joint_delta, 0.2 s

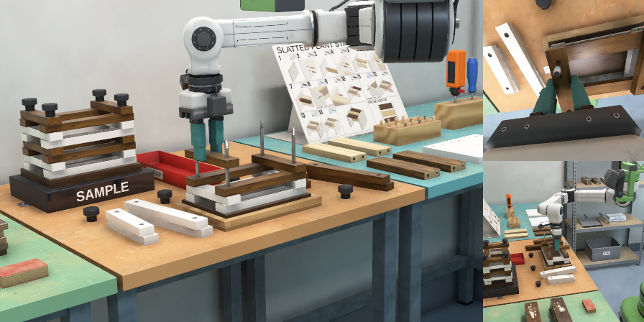R joints 37 86 -92 100 -94 89 57, 769 116 930, -1 0 -100, 12 -99 0, 29. Torso joints 390. Base. Camera -577 856 1280, 83 -50 -23, -52 -85 -3

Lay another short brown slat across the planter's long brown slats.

R500477475494473478498471 B500500500
